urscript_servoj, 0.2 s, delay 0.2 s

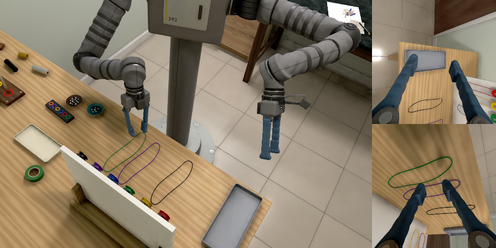R joints 38 26 -46 119 87 -134 62, 497 -94 79, 33 11 -94, -69 71 -15, 36. L joints 101 67 -97 117 -149 88 -85, 607 371 270, 65 17 -74, 72 -46 52, 70. Camera 1189 148 1093, -60 -5 -80, -18 98 8
servoj([0.6636, 0.4496, -0.8065, 2.0854, 1.5139, -2.3301, 1.0877]) # right
rq_move(182) # right
servoj([1.7666, 1.1676, -1.6898, 2.0506, -2.6080, 1.5426, -1.4789]) # left
rq_move(112) # left

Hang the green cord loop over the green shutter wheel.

servoj([0.6874, 0.3984, -0.9460, 2.0763, 1.3302, -2.3872, 0.9177]) # right
servoj([1.7664, 1.1681, -1.6895, 2.0510, -2.6076, 1.5417, -1.4788]) # left
